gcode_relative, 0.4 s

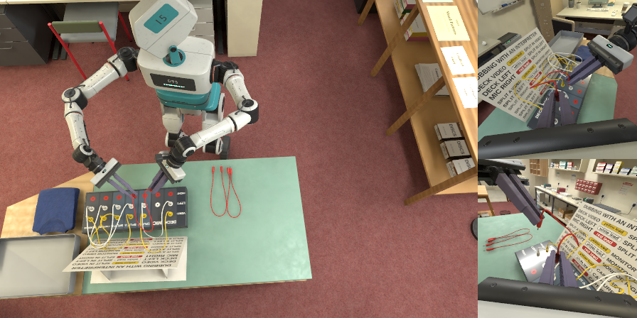R 679 -64 206, 41 77 -49, 88 -47 0, 11. L 653 31 263, 51 -50 -70, -70 -72 0, 11. Base. Camera 962 401 1507, -37 -3 -93, -15 99 2

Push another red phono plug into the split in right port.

T1 G91 G1 X-7.2 Y0.1 Z-24.8 A-0.4 B0.2 C-6.4 S0.0
T2 G91 G1 X-3.5 Y-8.4 Z-80.0 A-4.5 B-5.0 C2.3 S0.0
